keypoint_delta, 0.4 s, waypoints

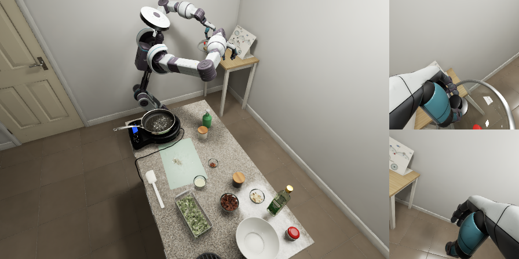R 311 890 1713, -1 100 1, 97 0 24, 52, tips 21 22 153, 33 95 155, 9 94 154. L 169 883 2122, 0 100 0, -94 0 -33, 32, tips 22 -30 153, 34 -83 155, 8 -81 154. Base. Camera 2128, 1 73 68, 100 -1 0

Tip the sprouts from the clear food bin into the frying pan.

R501500501504501501496501499t500500500 L501498501514501505486501495t504468490i497518494m499513495 B454527448
